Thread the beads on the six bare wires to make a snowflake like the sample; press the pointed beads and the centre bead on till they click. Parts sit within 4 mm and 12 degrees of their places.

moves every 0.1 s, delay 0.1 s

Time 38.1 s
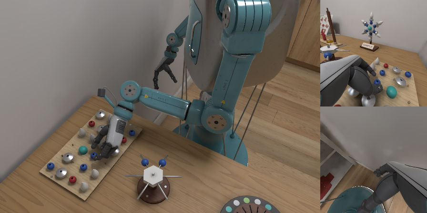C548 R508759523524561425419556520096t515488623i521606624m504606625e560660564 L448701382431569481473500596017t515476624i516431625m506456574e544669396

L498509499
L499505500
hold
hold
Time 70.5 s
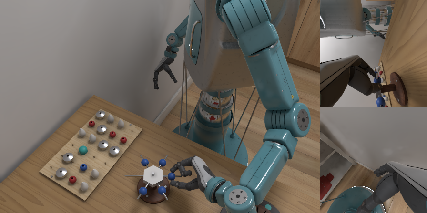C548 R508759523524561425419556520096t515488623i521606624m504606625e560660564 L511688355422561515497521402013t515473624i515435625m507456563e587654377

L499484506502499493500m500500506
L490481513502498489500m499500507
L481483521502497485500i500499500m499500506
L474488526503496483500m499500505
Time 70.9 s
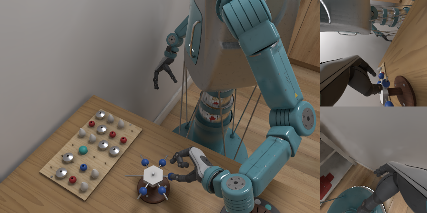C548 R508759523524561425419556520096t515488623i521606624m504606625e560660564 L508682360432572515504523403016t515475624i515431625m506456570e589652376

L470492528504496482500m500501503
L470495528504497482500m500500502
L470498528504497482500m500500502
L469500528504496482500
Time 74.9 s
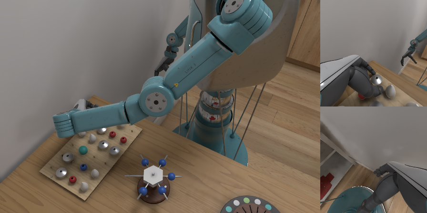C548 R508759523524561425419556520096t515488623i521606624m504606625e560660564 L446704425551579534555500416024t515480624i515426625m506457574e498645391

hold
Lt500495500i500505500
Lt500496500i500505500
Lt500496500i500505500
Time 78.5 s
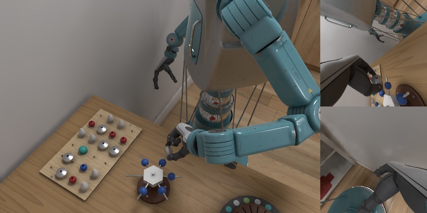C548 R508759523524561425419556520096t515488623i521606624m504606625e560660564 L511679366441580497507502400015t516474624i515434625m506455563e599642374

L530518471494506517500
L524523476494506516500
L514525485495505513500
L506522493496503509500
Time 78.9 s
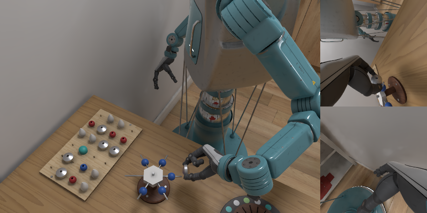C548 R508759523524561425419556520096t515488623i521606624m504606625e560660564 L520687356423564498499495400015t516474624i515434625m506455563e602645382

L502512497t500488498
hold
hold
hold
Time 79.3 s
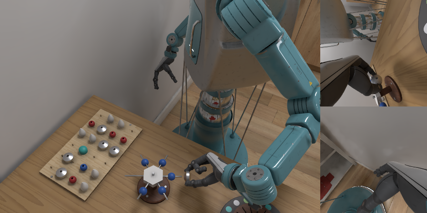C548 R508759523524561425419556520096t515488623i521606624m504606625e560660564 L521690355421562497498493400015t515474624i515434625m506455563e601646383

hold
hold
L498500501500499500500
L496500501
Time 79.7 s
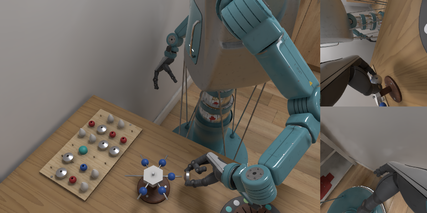C548 R508759523524561425419556520096t515488623i521606624m504606625e560660564 L521690355421562497498493400015t515474625i515434625m506455563e601646383

L496500500500499500500
L496500500
L495500500
L493500500
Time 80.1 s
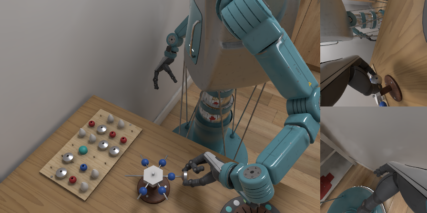C548 R508759523524561425419556520096t515488623i521606624m504606625e560660564 L519690355421562496500493400015t515474625i515434625m506455563e600647383

L491500500
L488500500
L486500500
L487500500
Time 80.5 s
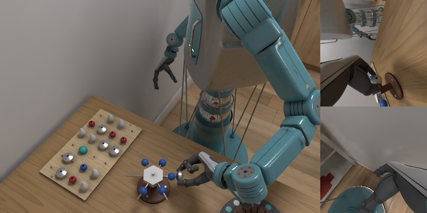C548 R508759523524561425419556520096t515488623i521606624m504606625e560660564 L514690355421562496499493400015t515474625i515434625m506455563e598648381

L492500500
L497500500
hold
hold
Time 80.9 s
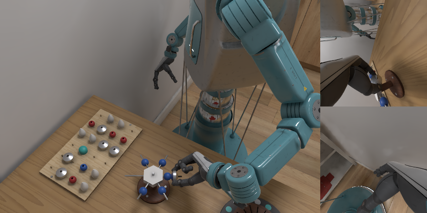C548 R508759523524561425419556520096t515488623i521606624m504606625e560660564 L512690355421562496500493400015t515474625i515434625m506455563e597649380

Lt501488497i501510498
Lt501492498i501506499
L501500500t500498500i500502500
Lt500501500i500500499
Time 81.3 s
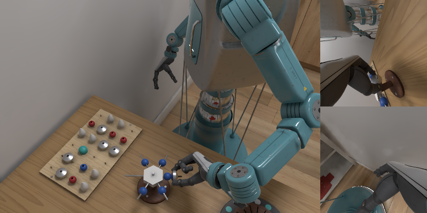C548 R508759523524561425419556520096t515488623i521606624m504606625e560660564 L512690355421562496500493400015t515474624i515432625m506455563e597649380

L501499500t500502500i500499499
L501499500t500502500i500498500
L502499500t500503500i500498500
L503497501t500505500i500495501m500501503
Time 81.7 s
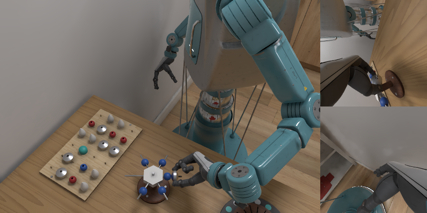C548 R508759523524561425419556520096t515488623i521606624m504606625e560660564 L512689355421562496500493400018t515476625i515431625m506455563e597648380

L506493501501499499500i500496500m500500506
L506489502502497498500m500502507
L500485506504494496500m500501507
L493484511507491494500m500500505
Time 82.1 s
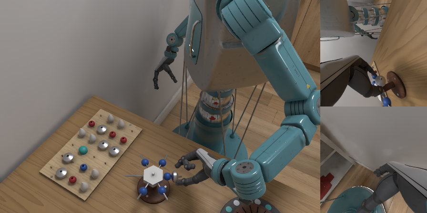C548 R508759523524561425419556520096t515488623i521606624m504606625e560660564 L514685356424564494504496400024t515481625i515427625m506457570e600647382

L486485516509489492500m500499504
L481488519510487491500
L478491520511487490500
L477494520511487490500
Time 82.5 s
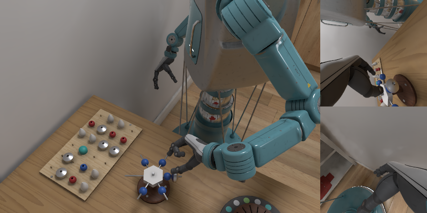C548 R508759523524561425419556520096t515488623i521606624m504606625e560660564 L507680364435575491522508403025t515481625i515426625m506456574e599647382

L476497520510487491500
L476498520510486491500
L477499520511486490500
L477500519511487490500
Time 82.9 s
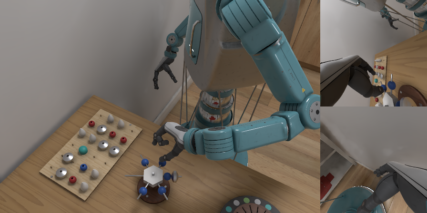C548 R508759523524561425419556520096t515488623i521606624m504606625e560660564 L497680373448585491543518412025t515481625i515426625m506456574e594650380

L476501519511487491500
L476501519510487491500
L476502519510486490500e477515501
L476502519511486490500e474517504
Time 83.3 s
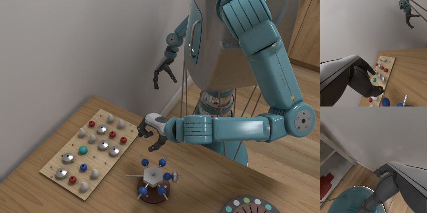C548 R508759523524561425419556520096t515488623i521606624m504606625e560660564 L489680380460592495560522423025t515481625i515426625m506456574e588653378

L476503519511487491500
L477504518510487491500
L477504518510486490500
L476504518511486490500
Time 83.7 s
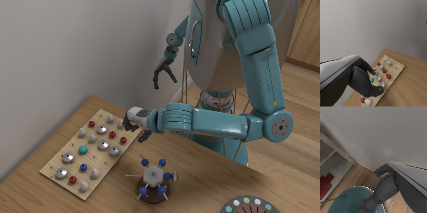C548 R508759523524561425419556520096t515488623i521606624m504606625e560660564 L478682389476597504579522443025t515481625i515426625m506456574e574662381

L476505518511487491500
L477506518510487491500
L477506518510487491500e471512519
L477507517511486491500
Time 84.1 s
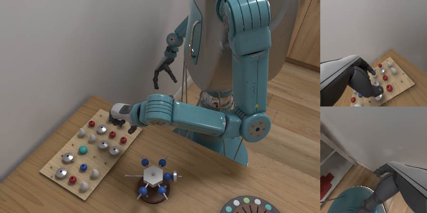C548 R508759523524561425419556520096t515488623i521606624m504606625e560660564 L468685398488598516591517463025t515481625i515426625m506456574e561667387

L477509517510486490500
L478510517510487490500e476503509
L479512516510487491500e480501504
L481513513509488492500e485500500
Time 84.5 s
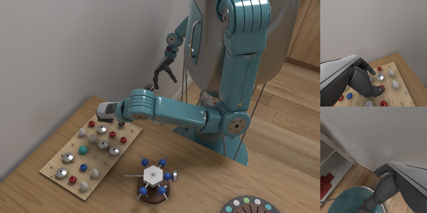C548 R508759523524561425419556520096t515488623i521606624m504606625e560660564 L459689406498596529598507484025t515481625i515426625m506456574e551669392

L486515509508490493500e490499499
L492513505506492495500e495500501
L498508502
hold
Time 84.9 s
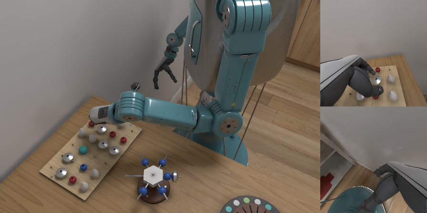C548 R508759523524561425419556520096t515488623i521606624m504606625e560660564 L455694409502593537600500495025t515481625i515426625m506456574e548669392

L500500500500500500500
hold
hold
L494502498
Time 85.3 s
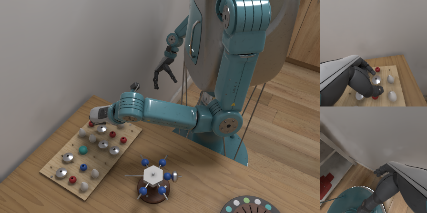C548 R508759523524561425419556520096t515488623i521606624m504606625e561660564 L455694409502593537600500495025t515481625i515426625m506456574e548669393

L488505497
L487509498
L489512499
L493514500
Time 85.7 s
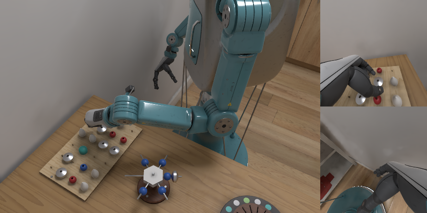C548 R508759523524561425419556520096t515488623i521606624m504606625e561660564 L450698408502593537600500495025t515481625i515426625m506456574e543668392

L497514501
L499512502
L500510501e503499497
Le502499496
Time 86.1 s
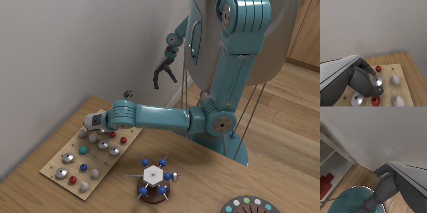C548 R508759523524561425419556520096t515488623i521606624m504606625e560660564 L450703409502593537600500495025t515481625i515426625m506456574e544668393

L500502500
hold
hold
Lt500497500i500501500
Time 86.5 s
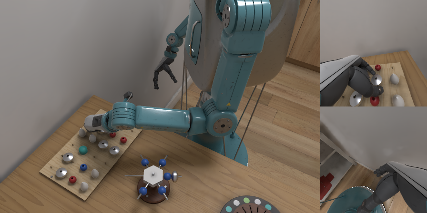C548 R508759523524561425419556520096t515488623i521606624m504606625e560660564 L450703409502593537600500495025t515481625i515426625m506456574e544668392

Lt500494500i500504500
hold
Lt500495500i500504500
Lt500495500i500504500
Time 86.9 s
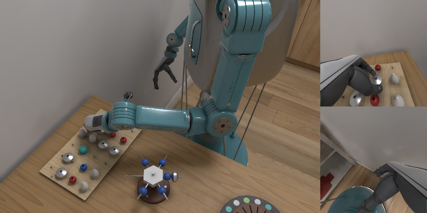C548 R508759523524561425419556520096t515488623i521606624m504606625e560660564 L450703409502593537600500495018t515476625i515429625m506456574e544668392

Lt500495500i500504500
Lt500500499i500504500
Lt500496499i500502500
Lt501491498i501507499m500500498
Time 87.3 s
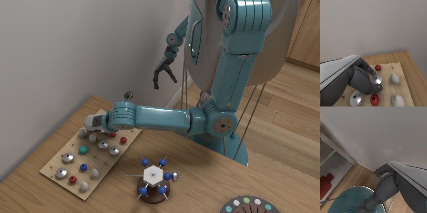C548 R508759523524561425419556520096t515488623i521606624m504606625e560660564 L450703409502593537600500495016t515475624i515432626m506456574e544668392

Lt501486497i501510497m500500497
Lt501488497
L500499500t501487497i501512497m500500497
L500497500m500500497
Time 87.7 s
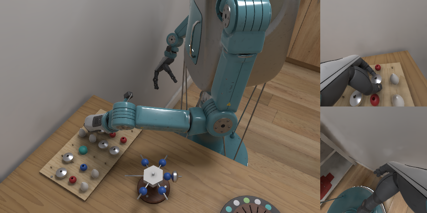C548 R508759523524561425419556520096t515488623i521606624m504606625e560660564 L450703409502593537600500495014t515473624i515432625m506456571e544668392

L500494500m500500497
L500492500m500500497
L500490500499499500500
L500488500497498499500m500500497
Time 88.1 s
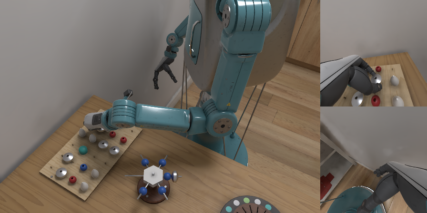C548 R508759523524561425419556520096t515488623i521606624m504606625e560660564 L450700408501593537600500496014t515472624i515432625m506456567e544668392

L502486500493498498500
L504486498489497497500m500500497
L507486495485495497500
L510486493483495497500
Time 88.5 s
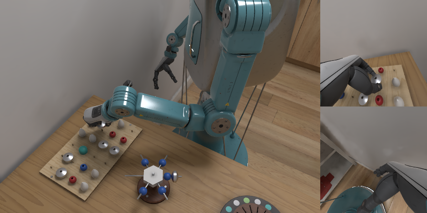C548 R508759523524561425419556520096t515488623i521606624m504606625e560660564 L451694407503597522600497501014t515472624i515432625m506456564e543668392

L512489492482495496500i502512497m500499498
L513491491482494495500
L513492490482494496500
L514494490482495496500
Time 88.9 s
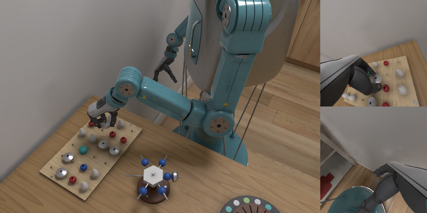C548 R508759523524561425419556520096t515488623i521606624m504606625e560660564 L457690402507600496599493511014t515472624i515432625m506455562e542668392

L514496490482495496500
L514496490482494496500
L514497489481494496500
L514498489481494496500
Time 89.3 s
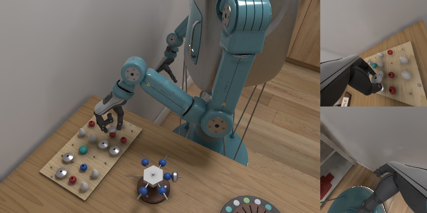C548 R508759523524561425419556520096t515488623i521606624m504606625e560660564 L462688397513596474598492520014t515472624i515432625m506455562e542668392

L514498489482495496500
L514499489482495495500
L514500488482494495500e502502507
L513501488482494496500e507505517
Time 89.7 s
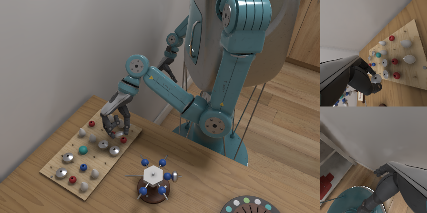C548 R508759523524561425419556520096t515488623i521606624m504606625e560660564 L470687390523582448595494531014t515472624i515432625m506455562e543668392

L514502489482494496500e509505518
L515502489482494496500e507503509
L514503488481494496500e505501503
L514504487481495496500e508502507
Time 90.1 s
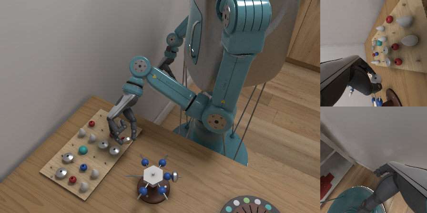C548 R508759523524561425419556520096t515488623i521606624m504606625e560660564 L475687385531567432592498540014t515472624i515432625m506455562e545669396

L513505488482495496500e508502507
L513506489483495496500
L510508490485495497500
L507508492488496497500
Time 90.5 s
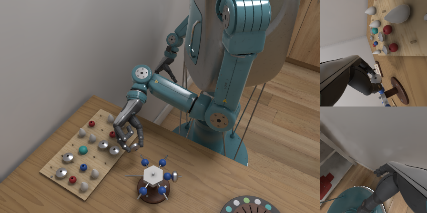C548 R508759523524561425419556520096t515488623i521606624m504606625e561660564 L481688380539545420589505546014t515472624i515432625m506455562e548670398

L504505496493498498500
hold
hold
hold
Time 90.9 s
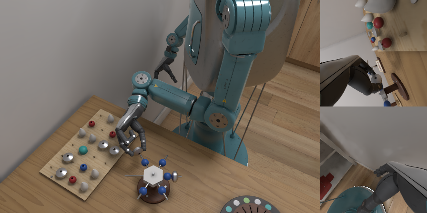C548 R508759523524561425419556520096t515488623i521606624m504606625e561660564 L483690378542537417587507548014t515472624i515432625m506455562e548670398

hold
Lt500488497
L500500499
L502499498500502500500
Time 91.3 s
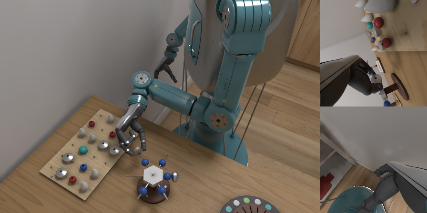C548 R508759523524561425419556520096t515488623i521606624m504606625e561660564 L483690378542537417587507548014t515472624i515432625m506455562e548670398

L503499497500503500500e510500501
L503499497e510501505
L502500497e507501505
L503500495
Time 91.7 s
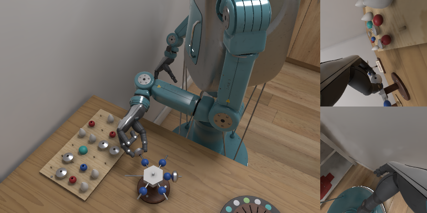C548 R508759523524561425419556520096t515488623i521606624m504606625e560660564 L484690377540537416589507546014t514472624i515432625m506455562e552670399

L503500494
L505500491
L506500489
L507500488e512499499
